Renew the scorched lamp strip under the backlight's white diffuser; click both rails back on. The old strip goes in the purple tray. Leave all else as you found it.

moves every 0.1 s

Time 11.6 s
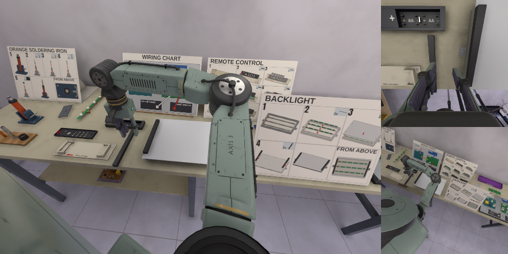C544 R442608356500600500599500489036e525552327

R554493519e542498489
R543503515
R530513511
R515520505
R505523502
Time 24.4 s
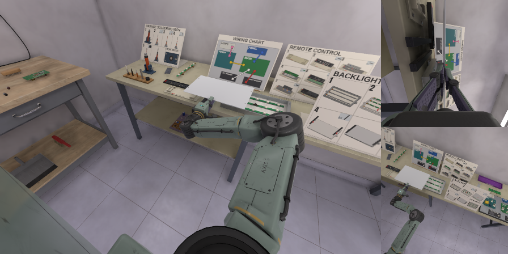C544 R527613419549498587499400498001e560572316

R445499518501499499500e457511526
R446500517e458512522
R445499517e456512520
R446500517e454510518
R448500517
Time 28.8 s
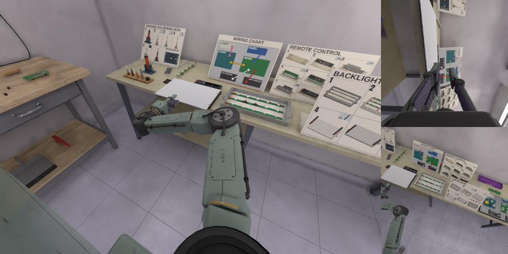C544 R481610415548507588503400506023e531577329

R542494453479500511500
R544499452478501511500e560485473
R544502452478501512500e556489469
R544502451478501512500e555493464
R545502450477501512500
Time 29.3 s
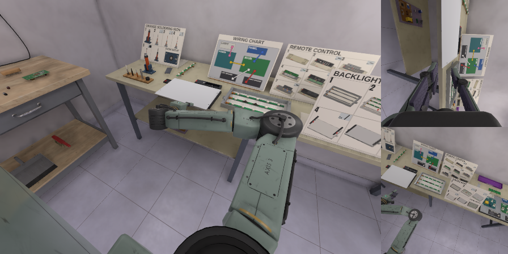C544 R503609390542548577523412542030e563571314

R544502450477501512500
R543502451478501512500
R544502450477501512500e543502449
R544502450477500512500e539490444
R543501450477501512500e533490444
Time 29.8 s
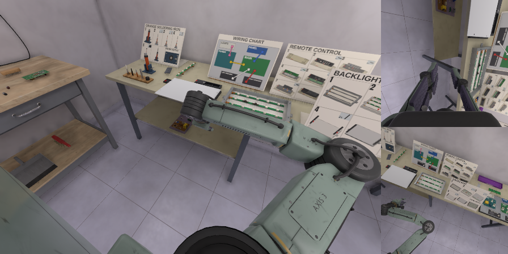C544 R525610364528581552538441571030e586572289

R544501449477501512500e528499444
R543501450477500512500e524495442
R544501449477500512500e518492444
R541500451478501512500e512482447
R535501458480501511500e508486456
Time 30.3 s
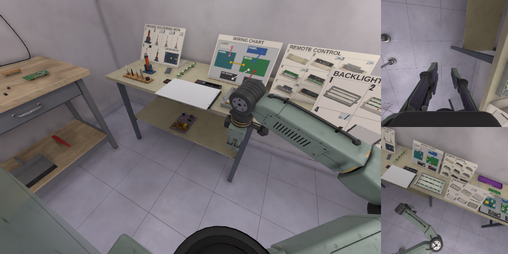C544 R546610338510598517547480586030e597568260

R529500466484500508500e504490468
R520500476489500506500e501489478
R512500487493500503500e499484487
hold
hold
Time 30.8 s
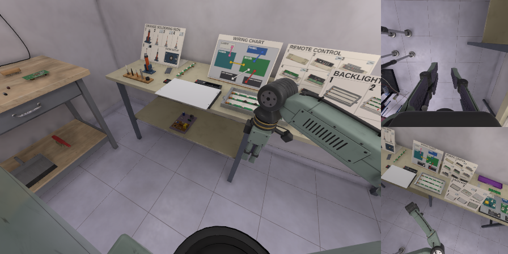C544 R556610327501600500548500588030e598562249

R500500500
hold
B502500500
B508501500
B517502500
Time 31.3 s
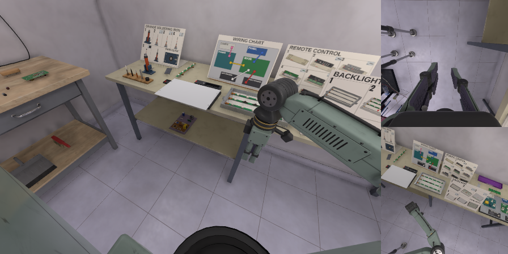C544 R556610327501600500548500588030e598562249

B527503500
B537504500
B546505500
B553505500
B559506500
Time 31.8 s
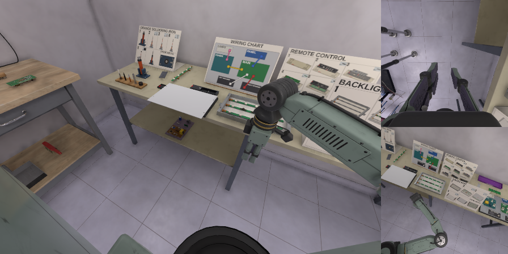C544 R556610327501600500548500588030e598562249

B565507500
B568507500
B570507500
B572507500
B572508500
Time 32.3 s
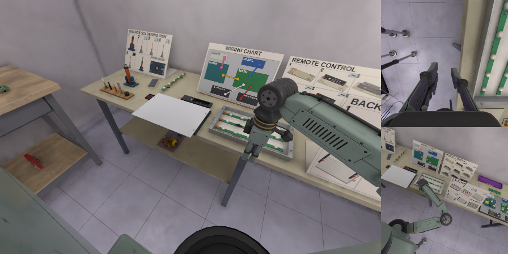C544 R556610327501600500548500588030e598562249

B570507500
B568507500
B564507500
B559506500
B551505500
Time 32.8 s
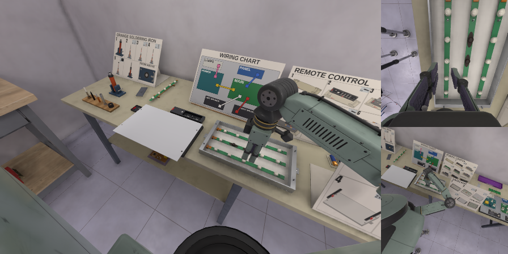C545 R556610327501600499548500588030e598562249

B545504500
B535504500
B527503500
B517502500
hold
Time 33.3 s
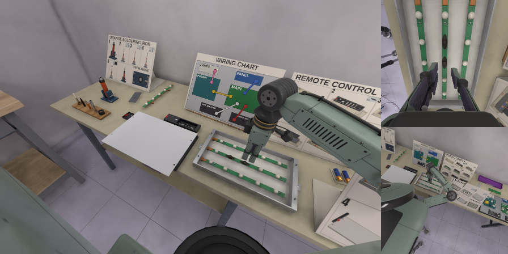C544 R556610327501600499548500588030e598562249

hold
hold
hold
hold
hold
hold
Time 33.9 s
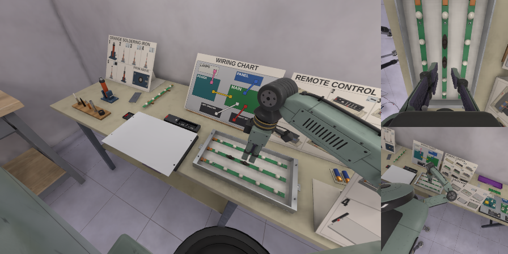C544 R556610327501600500548500588030e598562249

R500505500
R500511501
R499519502
R499523502501500501500
R500523501
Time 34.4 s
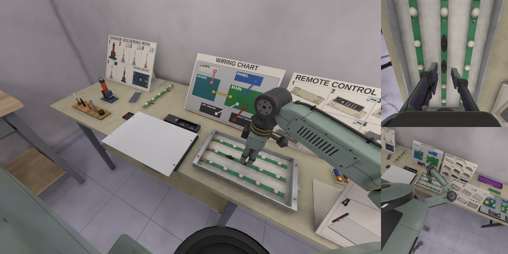C544 R555618328500600500548500588030e598566249

R500520500
R500515500e500504500
R500510500
R500505500
hold
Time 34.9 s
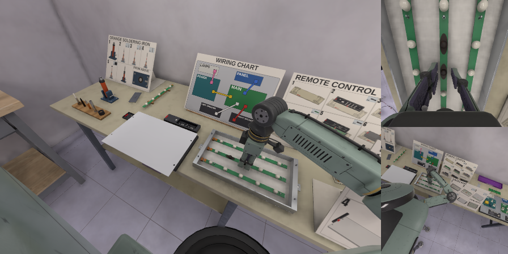C544 R555624328500600500548500588030e599569249

hold
R501500500500501500470
hold
hold
hold
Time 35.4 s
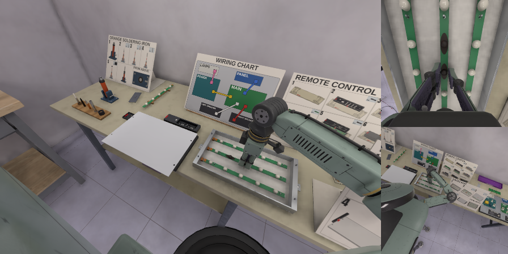C544 R555624328500600500548500587016e599569249

hold
hold
hold
hold
hold
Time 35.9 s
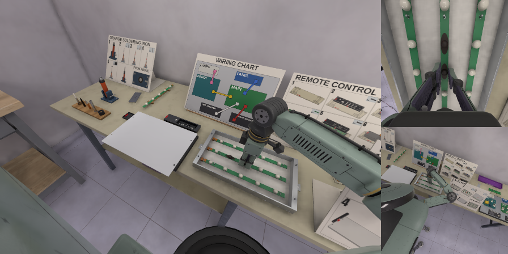C544 R555624328499600500549500587015e599569249

hold
R500495501
R500489501
R500480501
R501473501
R503466503
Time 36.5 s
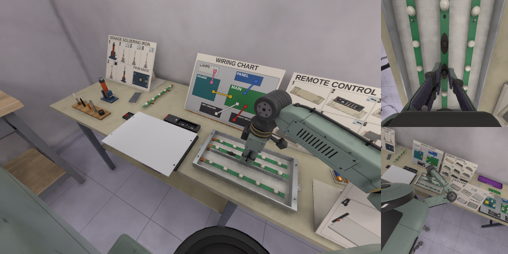C544 R556617328500600500549500587015e598566249

R506460507e496478506
R512455514e494472509
R518452521e490460510
R522452524e488462513
R522453524e488470516
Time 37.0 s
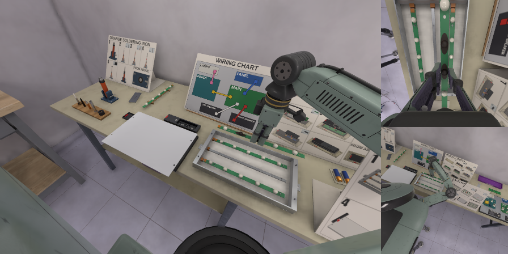C544 R563594336499600500549501587015e595551253

R519458522e490480517
R516465518e491484516
R511477512500500499500
R507485508
R503494504
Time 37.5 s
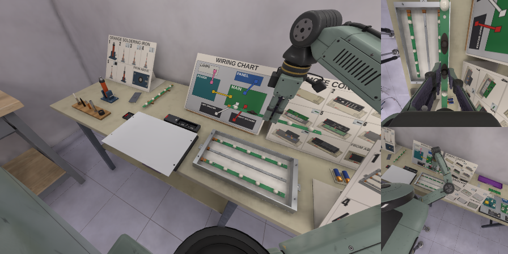C544 R570578344500600500548500587015e591544260

hold
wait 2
R500500500
hold
B500497500
B500494500
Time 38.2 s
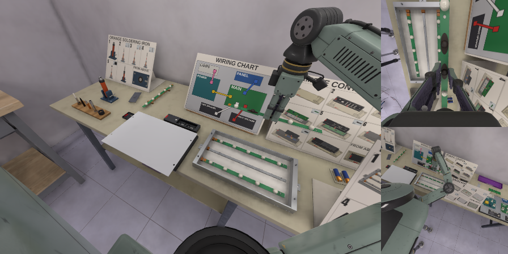C544 R570578344500600500548500587015e591543261

B501491500
B502488500
B503485500
B503482500
B503480500
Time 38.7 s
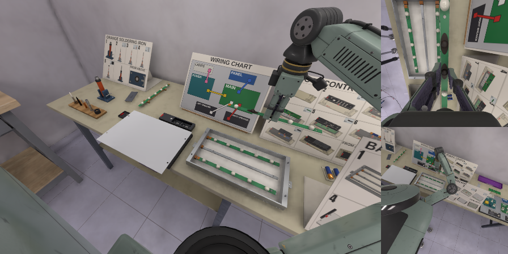C544 R570578344500600500549500587015e590543261

B503477500
B504475500
B504472501
B505469501
B505467500
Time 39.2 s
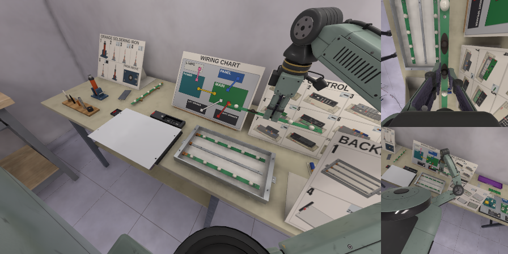C544 R570578344500600500549500587015e591543260

B506465500
B506463500
B506461500
B506459500
B506457501
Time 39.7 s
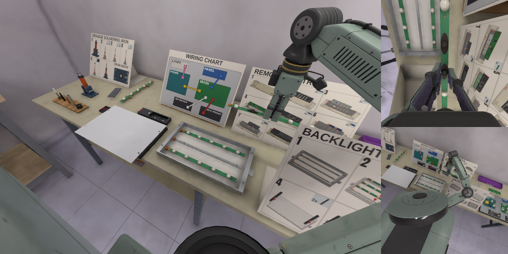C544 R570578344500600500549500587015e588543261

B506457501
B507455501
B507454500
B507453500
B507452500
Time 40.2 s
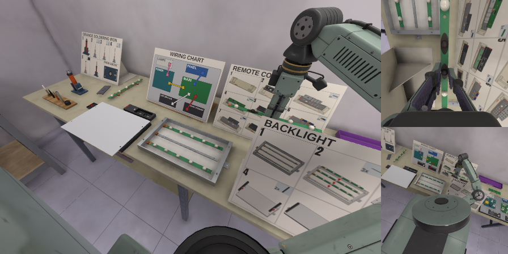C544 R570578344500600500549500587015e588543261

B508452500
B508452500
B508452501
B507453501
B507452500
